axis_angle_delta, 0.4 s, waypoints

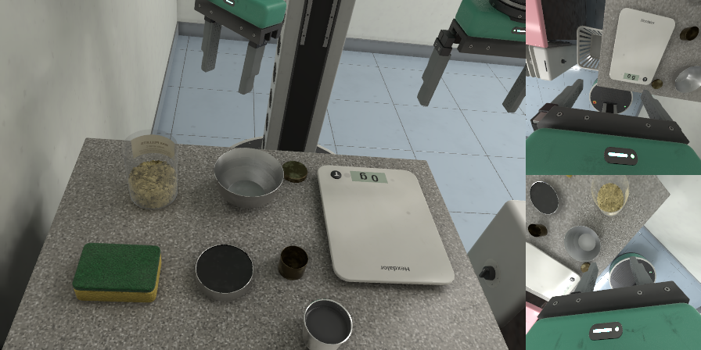R 525 -241 165, 6 -10 -99, -64 -77 4, 60. L 599 76 204, 0 0 -100, 0 -100 0, 110. Camera 1073 -247 504, -71 10 -70, 3 99 12

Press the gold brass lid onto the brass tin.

right position: 1.9 9.6 -1.0; rotation: -0.11 -0.14 -0.98 27.3
left position: 0.0 0.1 0.0
